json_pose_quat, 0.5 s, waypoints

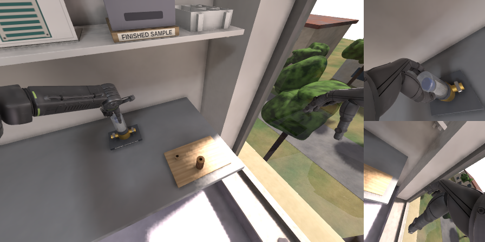R 371 -381 1163, 0 0 -100, 100 0 0, 81, tips 13 -10 103, 18 89 104, 3 90 105, -11 90 102, -24 88 86. L 642 272 963, -1 0 -100, -79 -62 0, 45, tips 13 -10 105, 20 -68 105, 5 -68 105, -8 -34 52, -17 -33 47. Base. Camera 135 -6 1412, 72 -4 -69, -6 -100 0
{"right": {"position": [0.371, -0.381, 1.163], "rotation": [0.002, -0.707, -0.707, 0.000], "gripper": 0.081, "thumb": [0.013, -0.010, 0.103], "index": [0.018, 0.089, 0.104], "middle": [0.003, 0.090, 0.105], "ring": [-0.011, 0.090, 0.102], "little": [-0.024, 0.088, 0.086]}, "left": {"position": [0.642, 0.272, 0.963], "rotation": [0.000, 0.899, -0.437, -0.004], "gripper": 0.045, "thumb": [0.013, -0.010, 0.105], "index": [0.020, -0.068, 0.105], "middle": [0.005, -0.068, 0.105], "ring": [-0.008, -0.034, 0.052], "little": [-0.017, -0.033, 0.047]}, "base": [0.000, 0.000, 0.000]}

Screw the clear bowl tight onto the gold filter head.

{"right": {"position": [0.372, -0.381, 1.164], "rotation": [0.001, -0.707, -0.707, 0.000]}, "left": {"rotation": [0.004, 0.531, -0.847, -0.004], "gripper": 0.031, "thumb": [0.014, -0.025, 0.103], "index": [0.019, -0.059, 0.104], "middle": [0.005, -0.061, 0.104], "ring": [-0.008, -0.034, 0.049], "little": [-0.017, -0.033, 0.044]}}
